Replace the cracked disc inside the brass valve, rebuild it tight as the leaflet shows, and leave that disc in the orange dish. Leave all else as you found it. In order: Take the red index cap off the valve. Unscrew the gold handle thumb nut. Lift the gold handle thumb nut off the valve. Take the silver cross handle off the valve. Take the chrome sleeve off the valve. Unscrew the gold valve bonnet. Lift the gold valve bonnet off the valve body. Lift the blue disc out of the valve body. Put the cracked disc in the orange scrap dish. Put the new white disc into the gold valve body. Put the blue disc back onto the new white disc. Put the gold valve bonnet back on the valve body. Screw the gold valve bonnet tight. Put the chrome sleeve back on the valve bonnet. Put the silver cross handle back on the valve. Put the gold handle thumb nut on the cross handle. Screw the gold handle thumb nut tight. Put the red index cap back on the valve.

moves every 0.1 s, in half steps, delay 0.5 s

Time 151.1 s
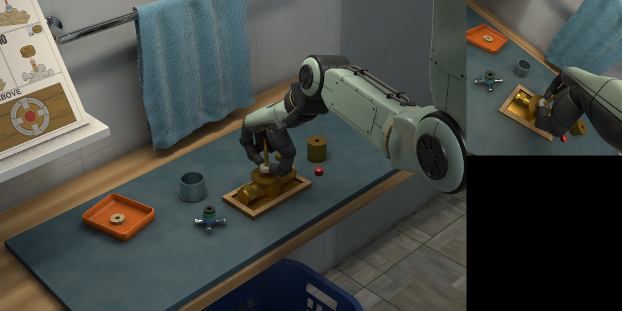C532 R507681537499600501435498576009t523535629i524574631m508554576r487551568e565612438

Rt500496500i500503500
Rt500493499i499508499m500499504r500499503
Rm500499507r500497507
Rt499498500m500500507r500497508
Ri500501500m500500507r500499507
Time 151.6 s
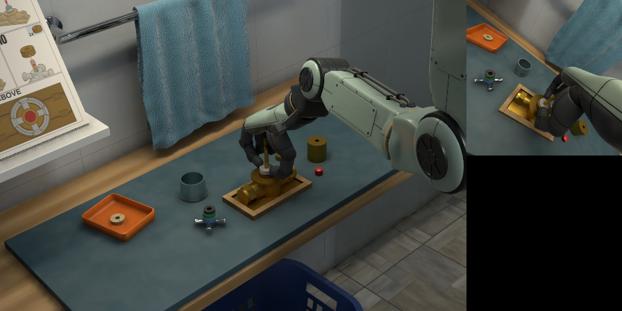C532 R507682537499600502435498576012t523534629i524576631m508554576r487551568e565612438

R500488500t500501500m499500507r500500505
R500470500t500501500
R500446500497500505500
R501430502493500508500m500500501r500500501
R501428502492500509500
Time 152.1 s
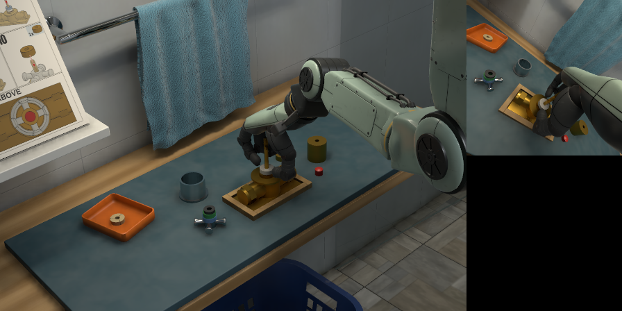C532 R507682537499600502435498576022t522527629i523584630m508553583r487548575e565612438

R498436501492500509500t500501500
R492458496492498506500
R482482486494498505500
R465506472494498505500
R448524457492496509500
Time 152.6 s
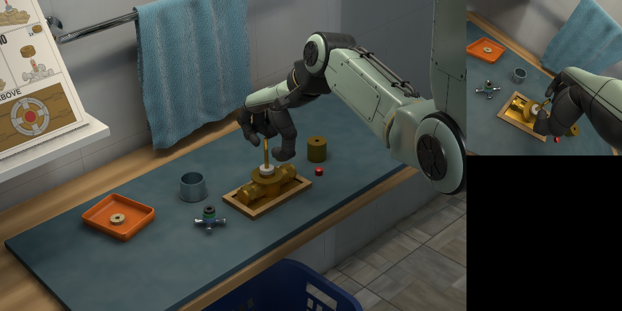C532 R507669537495600499435497576021t522528629i523584630m508553589r487548579e565612438

R440540450492494512500
R436550449490494513500
R439554452487496513500
R445554457490496513500
R460546468493498511500
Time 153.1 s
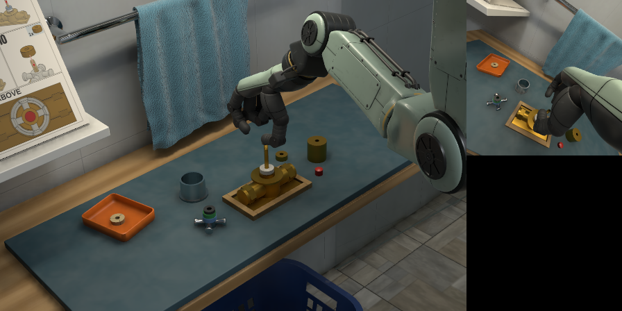C532 R501663532488599492434498575020t522529629i523584630m508553589r487548580e565612438

R475536479
R487522490
R495514497
hold
hold
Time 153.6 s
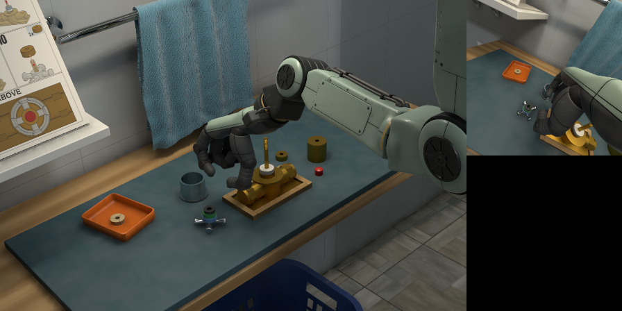C532 R485677519479596482431498572020t522529629i523584630m508553589r487548580e566612438

hold
hold
R500500500500498500500
hold
hold
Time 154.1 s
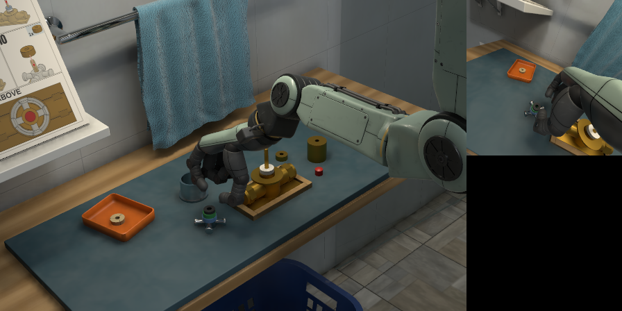C532 R482681517477596481431498572020t522529629i523584630m508553589r487548580e566612439

R495510494
R488520489
R488532489
R493542491
R495538494
R499526498t500501500i500499500
R500514500t500505500i500495501
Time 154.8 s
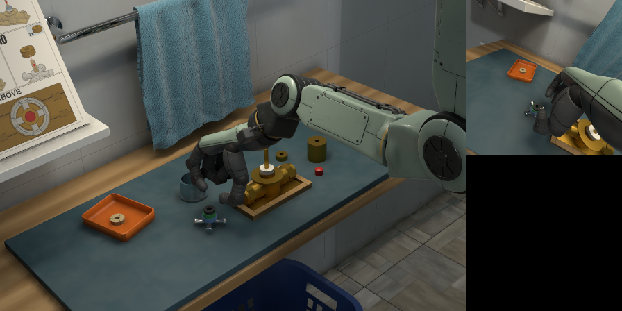C532 R482682516477596481430498572020t522529629i523584630m508553589r487548580e566612439

R500508500
R500504500i501495500
Ri501494500
Rt500501500i501494500
Rt500499500i500499500
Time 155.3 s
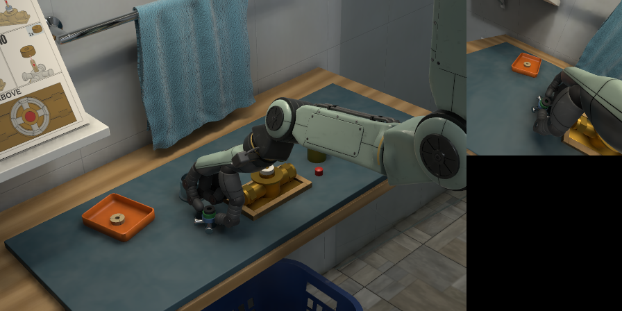C532 R480691514478596481430498572020t522529629i523584630m508553589r487548580e566612441

Rt500500499i500499498m500500499r500500499
Rt500503498i500497497m500500496r500500496
Rt501504498i501496498
Rt501505499i501495499m500500496r500500496
R500496500t500504499m500500496r500500497
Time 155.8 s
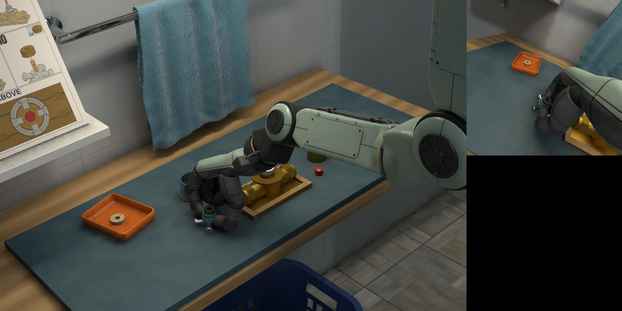C532 R480693514477596481430498572012t522534629i524576631m508553589r487548580e565612441

R500482500m500500496r500500497
R502466503t500505498i501494498m500500496r500501497
R516446513500502500500m500500496r500501497
R530430525
R547424537500502500500m501500497r500501497
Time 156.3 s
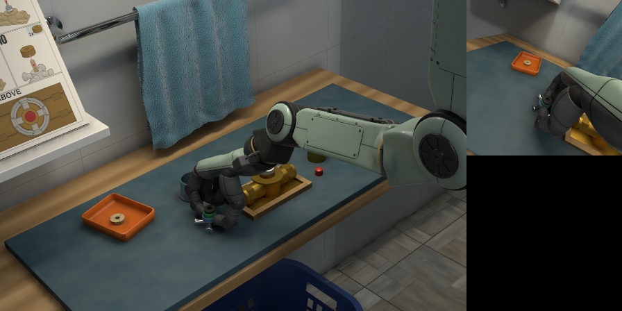C532 R480693514477596481430498572010t523535628i524575630m508553585r487548575e565612441

R559426548498504501500
R566430555497504500500m500501498r500501498
R569436558499504498500
R566450557500504497500
R560466550500504497500
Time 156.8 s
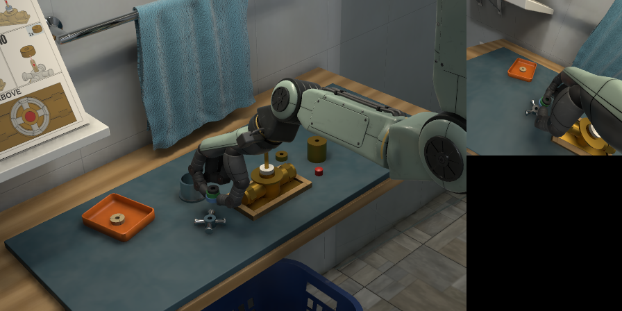C532 R483681517477596482431497573009t523535628i524575631m508553579r487550571e567612439

R543486535
R523506520
R509514508
R502512503
hold
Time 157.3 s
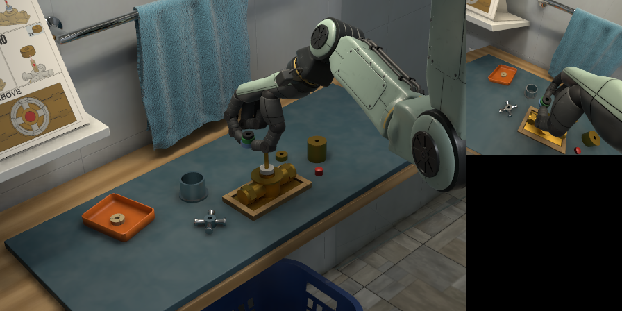C532 R501663532476595482434497575010t523535628i524575631m508554576r487551568e563612440

hold
R500500500
hold
hold
R500502500
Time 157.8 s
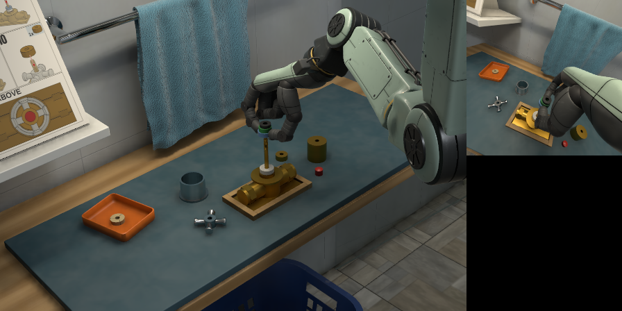C532 R507663537476596482435498576010t523535628i524575631m508554576r487551568e562612443

R499504498
R499506498
R500508500
R500508500
R500508500
R500508500
R500508500
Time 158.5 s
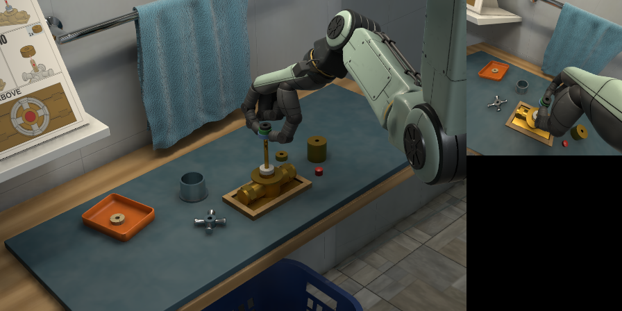C532 R507664537476596483435498576010t523535628i524575631m508554576r487551568e562612443

R500506500
hold
hold
hold
R499506498
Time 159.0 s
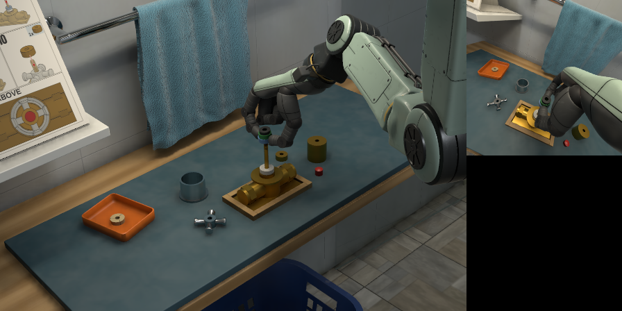C532 R507666537476596483435498576010t523536628i524575631m508554576r487551568e562612443

R499514498
R499518498
R500520500
R500528500
R499538498
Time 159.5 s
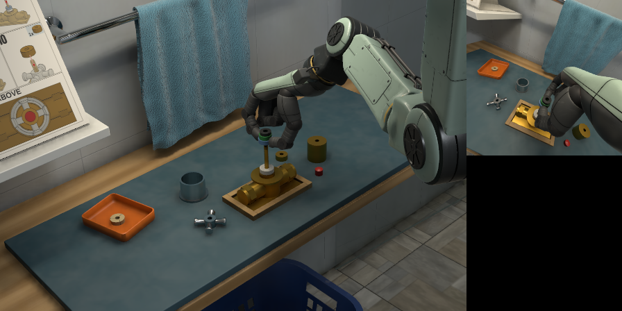C532 R507667537476596482435498576010t523536628i524575631m508554576r487551568e562612443

R500542497
R502538499
R499528498
R499516498t500503499i500495498r500501499
R500508500t500501500i500498500r500501500
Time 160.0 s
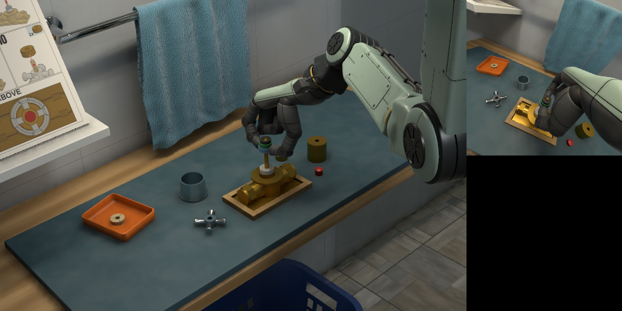C532 R507672537476596482435498576010t523536628i524575631m508554576r487551568e562612443

Rt500499500i501500500r500499500
R499506498i501500500r500499501
R499506498t499498500i500500499
Ri499501499
Rt499496501i499503499
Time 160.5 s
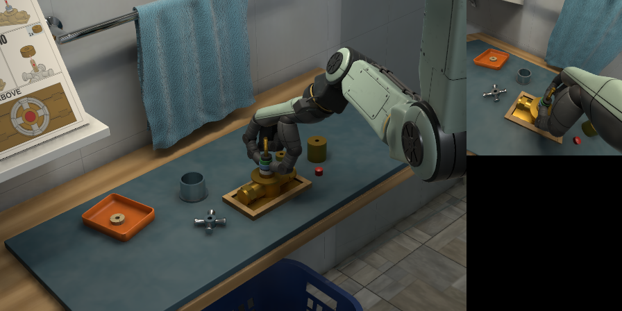C532 R507680537476596482435498576010t523536628i524575631m508554576r487551568e561612444

Rt499492503i499508500m500499504r500499503
Rt499491503m500499508r500499506
Rt500497501i500503500m500498509r500499507
Rt500501499i500501499m500500507r500499507
R500488500t500498499i499503499m500500505r500499505
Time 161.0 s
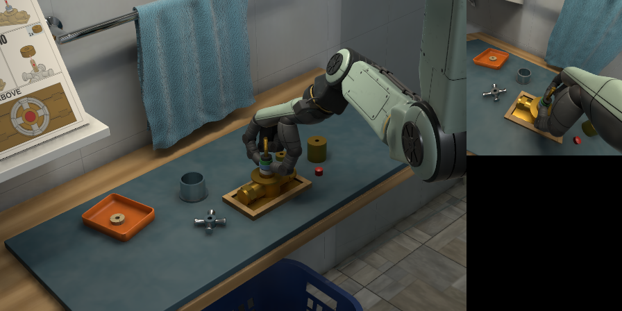C532 R507681537476596483435498576012t523535627i524577631m508554576r487551568e561612444

R500470500t500495500i499506500
R500450500502500496500m500500502
R499430498505500493500r500500501
R500422500507500492500
R502426503505500491500
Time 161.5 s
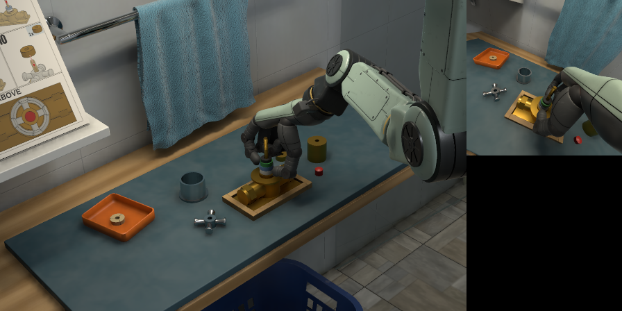C532 R507681537476596483435498576021t522528629i523584630m508552586r487549576e561612444

R511446514504500492500
R524472530503500495500
R540502547505500493500
R553524563507500489500
R558540566507500487500
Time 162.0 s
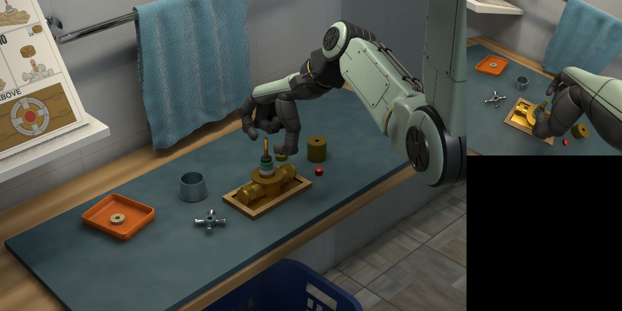C532 R507668537480597486435498576029t522523629i522590630m508552589r487548579e562612441

R559548568510500487500
R557552565510500487500
R553552560510500487500
R544544549507500489500
R533532535505502493500
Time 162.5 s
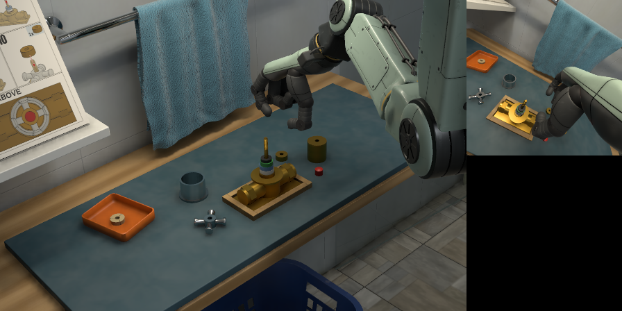C532 R514660545487599491435499576029t522523629i522590630m508552589r487548580e561612448

R521520524
R510512513
R504506505
hold
R500500500
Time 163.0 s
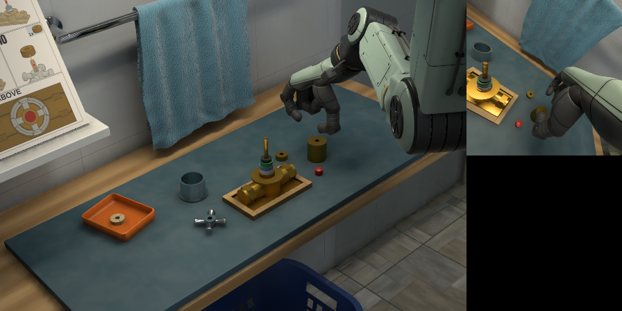C532 R531675564499600498435501576029t522523629i522590630m508552589r487548580e560611460

hold
hold
R500502500
R500512500
R500524500
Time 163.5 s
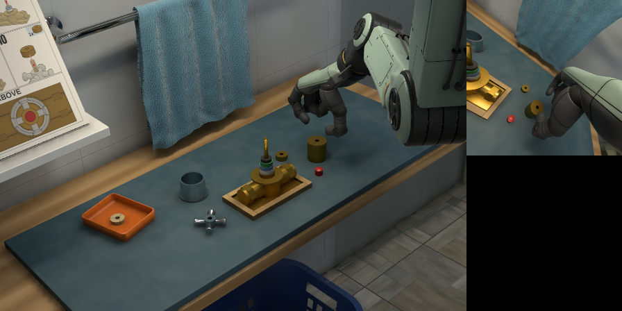C532 R534678568500600500435500576029t522523629i522590630m508552589r487548580e560611463

R499534498
R499540498
R500536500
R500524500t500501500i500498500
R500512500t500504500i501495500
R500508500
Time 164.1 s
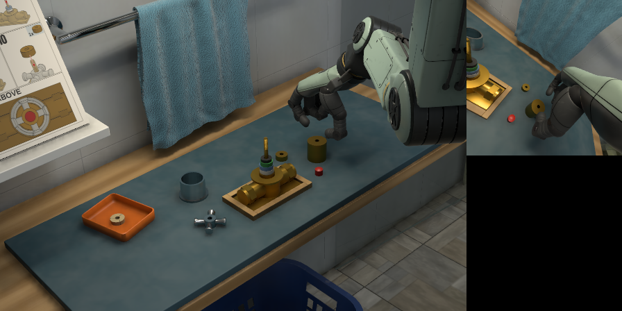C532 R534681568500600500435500576029t522523629i522590630m508552589r487548580e560611463

Rt500505499i501495500
Ri500495500
Rt500499500i500495500
Rt500499500i500499500
Rt500504499i500497499m500500499r500500498
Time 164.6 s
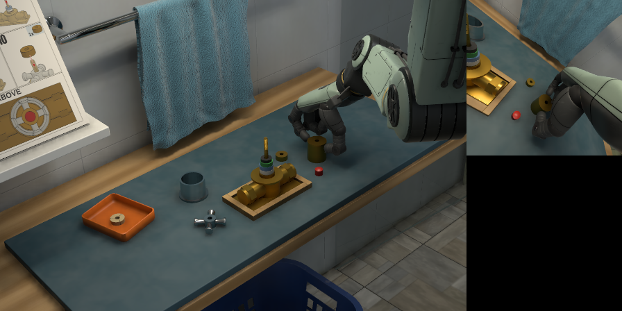C532 R534689568500600499435500576027t522524629i522588630m508552589r487548580e560611465

Rt500509498i501493497m500500496r500500496
Rt501511497i502491496
Rm500500496r500500496
R500496500t501511497i502489496m500500496r500500497
R500484500m500500496r500500497
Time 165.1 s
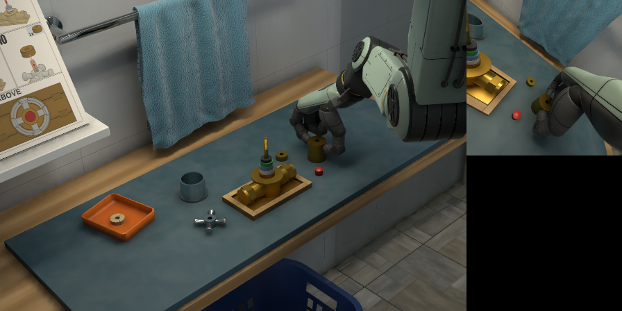C532 R534690568500600500436500576022t522526629i523582631m508552589r487548580e560611465

R499468498500496500500m500500496r500501497
R491452489500486500500m500500496r500501497
R482442481500476500500
R473442473500466500500m500501497r500501497
R467444465499456498500
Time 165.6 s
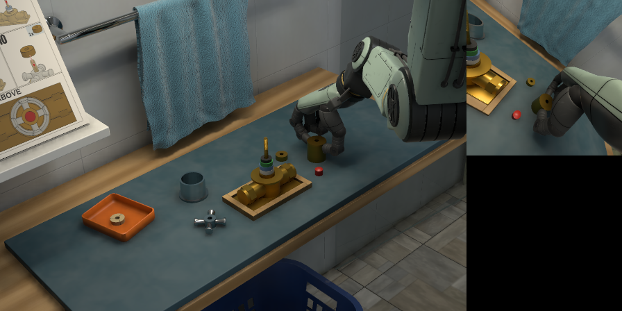C532 R534690568500600500435500576019t522529629i523581630m508552583r487548574e560611465

R465448462497452500500
R465452462498450501500m500501499r500502499
R463454460498450501500
R462456461497450500500
R460460460497448500500
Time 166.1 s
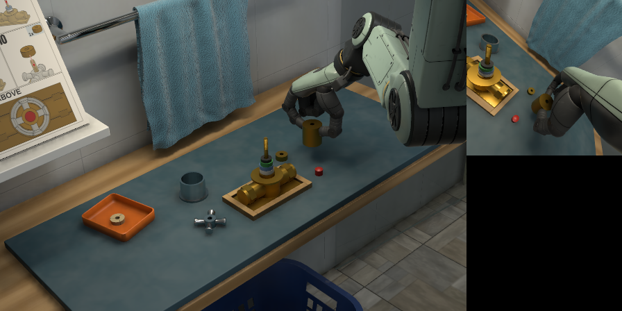C532 R531677564500600501423500564019t522529629i523581630m508553578r487550570e560611463

R462462459497446502500
R462464459497448502500
R461466457497448500500
R462472459497448500500
R465480462497452500500
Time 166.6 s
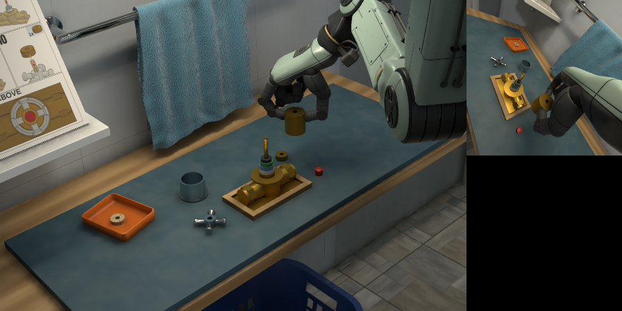C532 R521664553501600501403501523019t522529629i523581630m508554576r487552568e559611465

R473490473498464501500
R482502481498476501500
R493514491497478500500
R498524497497472500500
R499534498498464501500
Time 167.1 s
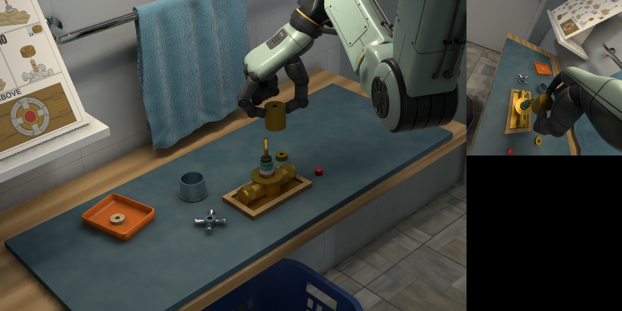C532 R511655543501600501403501478019t522529629i523581630m508554576r487552568e556609471

R499540498500458500500
R499534498500464500500
R499522498500474500500
R500512500500484500500
R500506500500492500500
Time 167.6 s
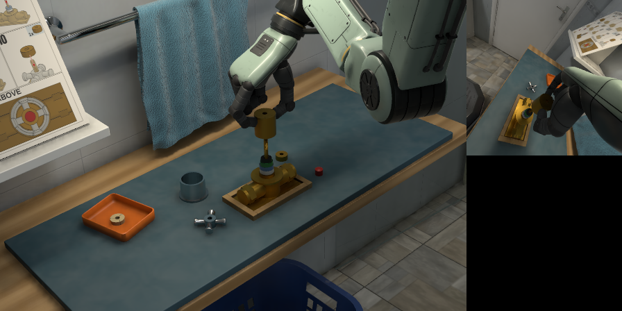C532 R506656537500600500415500447019t522529629i523581630m508554576r487552568e553608476

hold
hold
hold
R503502500
R503506500
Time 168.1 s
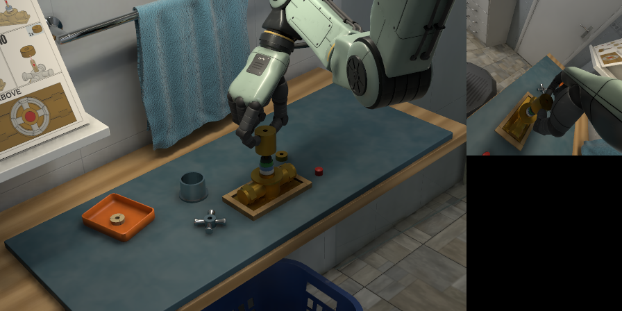C532 R506665537500600500435500424019t522529629i523581630m508554576r487552568e549605482

R501508502
R500506500
R500506500
R500508500
R500508500
